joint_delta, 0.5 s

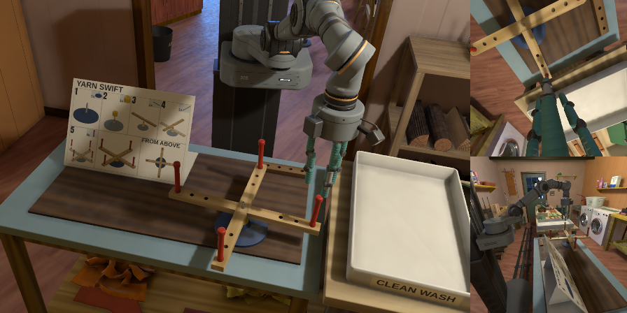R joints -28 20 51 47 -30 98 66, 678 142 212, 1 0 -100, -100 -4 -1, 47. Torso joints 714. Base. Camera 1429 -83 820, -81 3 -59, 0 100 6

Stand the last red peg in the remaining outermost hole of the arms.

R532459496455469569479500
